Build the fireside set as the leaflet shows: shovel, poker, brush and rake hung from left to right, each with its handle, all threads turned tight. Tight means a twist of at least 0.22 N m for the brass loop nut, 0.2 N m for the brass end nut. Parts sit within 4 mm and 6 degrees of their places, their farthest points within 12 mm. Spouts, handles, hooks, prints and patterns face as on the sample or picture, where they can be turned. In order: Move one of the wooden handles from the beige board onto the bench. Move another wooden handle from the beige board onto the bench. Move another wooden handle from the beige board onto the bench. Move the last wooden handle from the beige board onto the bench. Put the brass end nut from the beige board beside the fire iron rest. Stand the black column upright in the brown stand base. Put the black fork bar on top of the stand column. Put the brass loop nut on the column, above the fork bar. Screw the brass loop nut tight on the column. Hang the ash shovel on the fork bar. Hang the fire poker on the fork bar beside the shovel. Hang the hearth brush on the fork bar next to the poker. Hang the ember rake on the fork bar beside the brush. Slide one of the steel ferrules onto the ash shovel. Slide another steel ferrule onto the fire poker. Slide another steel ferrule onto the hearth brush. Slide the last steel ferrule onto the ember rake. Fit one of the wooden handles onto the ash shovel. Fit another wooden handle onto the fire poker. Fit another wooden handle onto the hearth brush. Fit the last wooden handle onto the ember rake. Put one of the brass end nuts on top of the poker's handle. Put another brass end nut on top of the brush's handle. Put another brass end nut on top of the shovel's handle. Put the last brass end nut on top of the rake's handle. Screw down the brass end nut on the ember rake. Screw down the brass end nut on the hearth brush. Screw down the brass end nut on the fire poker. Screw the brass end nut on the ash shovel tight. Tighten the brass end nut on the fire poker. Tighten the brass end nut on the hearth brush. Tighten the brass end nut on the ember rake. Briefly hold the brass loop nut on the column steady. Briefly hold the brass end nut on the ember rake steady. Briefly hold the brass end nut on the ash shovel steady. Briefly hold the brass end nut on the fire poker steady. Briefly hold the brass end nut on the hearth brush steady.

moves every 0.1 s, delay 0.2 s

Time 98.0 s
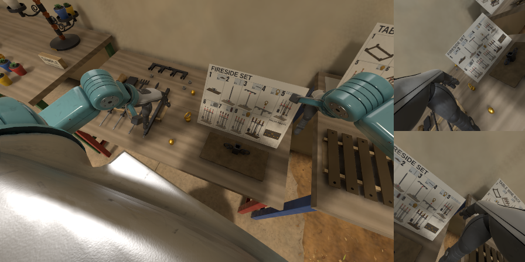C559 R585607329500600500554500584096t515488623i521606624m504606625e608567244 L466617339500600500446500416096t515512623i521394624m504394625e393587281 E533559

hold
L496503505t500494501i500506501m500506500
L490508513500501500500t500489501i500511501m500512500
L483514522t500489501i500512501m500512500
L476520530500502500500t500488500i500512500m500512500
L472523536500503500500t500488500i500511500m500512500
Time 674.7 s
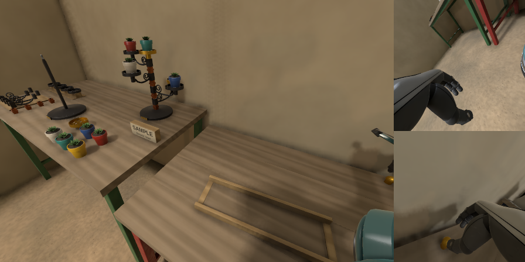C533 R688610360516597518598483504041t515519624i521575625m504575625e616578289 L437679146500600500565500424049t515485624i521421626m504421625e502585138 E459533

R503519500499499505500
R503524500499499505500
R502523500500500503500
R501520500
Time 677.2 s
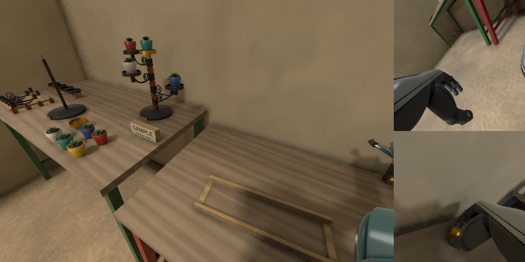C533 R689624360509598518599490505021t515526624i521562626m504562625e614578293 L437679146500600500565500424049t515485624i521421626m504421625e502585138 E459533

hold
Rm500497499
hold
hold
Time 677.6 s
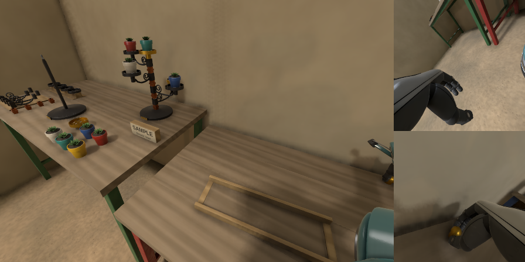C533 R689624360509598518599490505020t515527624i521562625m504561625e614578293 L437679146500600500565500424049t515485624i521421626m504421625e502585138 E459533

hold
hold
hold
R501500500
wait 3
R500489500
R498479500500499500500
R487473500500494500500
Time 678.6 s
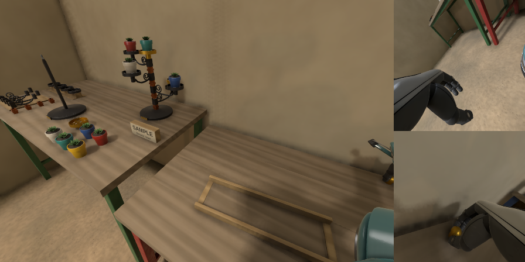C533 R689624360509598518599490505020t515527624i521562625m504561625e614578293 L437679146500600500565500424049t515485624i521421626m504421625e502585138 E459533

R475474499500490500500e505509474
R465479498500486500500t501511497i499493498m501496498e503513469
R459487498500483500500t501513497i499492498e500515470
R458492497500481500500
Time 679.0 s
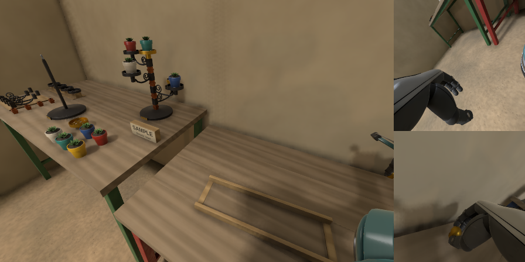C533 R684614360508598518599490512020t515527624i521562625m504561625e616579287 L437679146500600500565500424049t515485624i521421626m504421625e502585138 E459533

R458494497500481500500m500495499
R460495497500482501500
R462497496500482501500i499491497m500495498
R463498494500481501500
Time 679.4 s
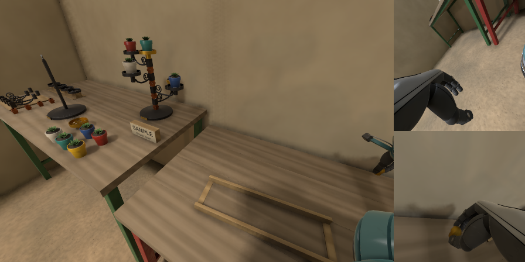C533 R666609359504598520592489537020t515527624i521562626m504562625e615586275 L436679146500600500565500424049t515485624i521421626m504421625e502585138 E459533

R464500493500481501500
R465500493500481501500
R465501493499481500500
R465500494500482500500
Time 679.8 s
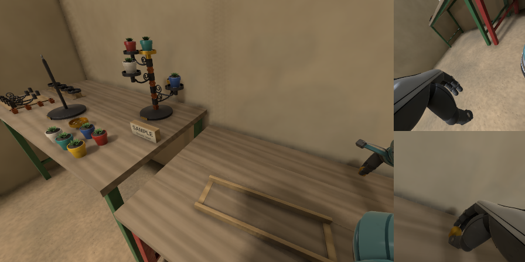C533 R650608357498598520579489560020t515527624i521562625m504561625e613589266 L436679146500600500565500424049t515485624i521421626m504421625e502585138 E459533

R465500494500482501500
R466500493500481501500
R466500493500481501500
R466500494500482501500e500498488
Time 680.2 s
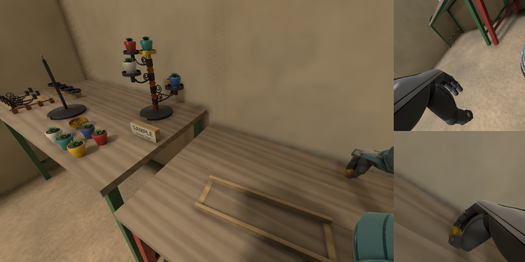C533 R635609354493598519560489579020t515527624i521562625m504561625e612591259 L436679146500600500565500424049t515485624i521421626m504421625e502585138 E459533

R466500494500482500500e501496489
R466500493500482500500
R466500493500482501500
R467499494500482501500
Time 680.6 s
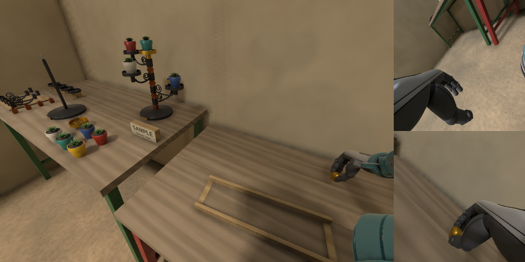C533 R621609351488598516537489592020t515527624i521562625m504561625e612590253 L437679146500600500565500424049t515485624i521421626m504421625e502585138 E459533

R469499495500483500500
R475500495499487500500
R482500497499491501500
R491500499
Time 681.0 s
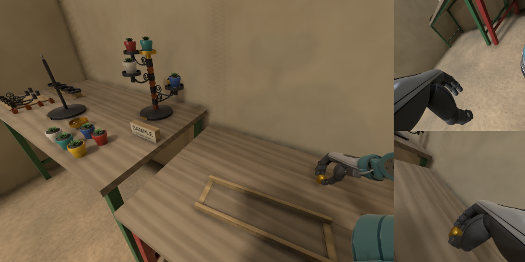C533 R606609349485598513512489599020t515527624i521562625m504561625e612589251 L436679146500600500565500424049t515485624i521421626m504421625e502585138 E459533

hold
R500499500500500500500t500513496
hold
hold
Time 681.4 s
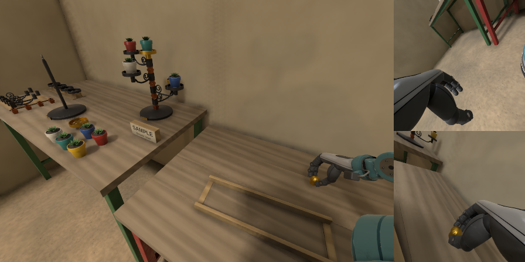C533 R601609348483598511504490599020t515527624i521562625m504561625e612589251 L436679146500600500565500424049t515485624i521421626m504421625e502585138 E459533

R501497500 L500498500
R501493499e502494499 L500493500e502496500
R500488499501500500500e503489498 L500488500e503491498
R500483500e505484499 L500484501e503487496
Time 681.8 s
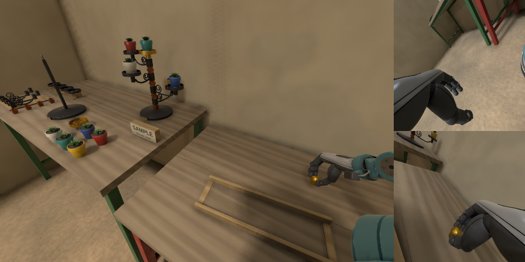C533 R602608348483598511504490599020t515527624i521562625m504561625e612589251 L436679146500600500565500424049t515485624i521421626m504421625e502585138 E459533

R500479500e506481501 L499481501e504484494
R500476500e507479502 L499476500501500501500e505480493
R500474499500500501500e507479502 L500474500e505478492
R500474500e507480502 L500475500e505479492
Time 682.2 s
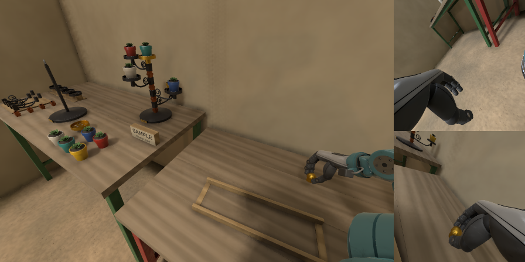C533 R599608351483598512504489599020t515527624i521562625m504561625e612590254 L434679149500600500565500424049t515485624i521421626m504421625e501587139 E459533

R501479500e505482502 L500479500e503482494
R500481500e504482501 L500481500e502483494
R500477500e505480501 L500478500e503480493
R500476500e505479502 L500477500e503479492
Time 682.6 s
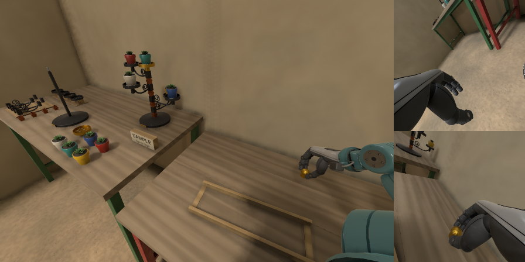C533 R596607354482598512504489599020t515527624i521562625m504561625e611591258 L430678153499600501565501424049t515485624i521421626m504421625e499587140 E459533

R500477500e505479501 L500477500e503479492
R500477500e504480501 L500477500e502480492
R500477500e504480502 L500477500e502480493
R500478500e504480501 L500479500e502481493
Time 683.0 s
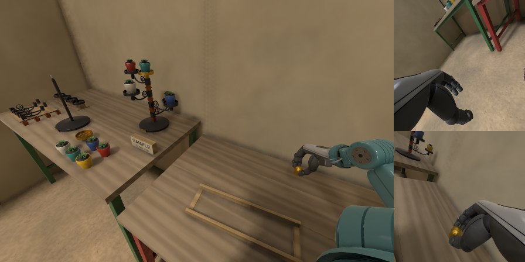C533 R592608359482598512504489599020t515527624i521562625m504561625e609592263 L427679157499600501565501424049t515485624i521421626m504421625e497589141 E459533

R500478500e504481501 L500479500e502481493
R500479500e503482501 L500479500e502481493
R500481500e502482501 L500480500e501482494
R500480500e502481501 L500480499e501481494
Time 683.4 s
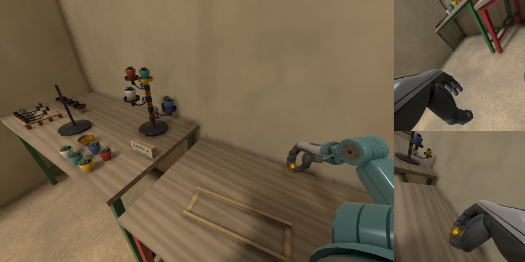C533 R589608362482598512504489599020t515527624i521562625m504561625e608593268 L424679161499600501565501424049t515485624i521421626m504421625e495590142 E459533

R500477500e503480502 L500478499e501479492
R500477500e503480502 L500478500e501479492
R500479500e502481502 L500480500e501480493
R499480500e502481502 L500480500e500480494
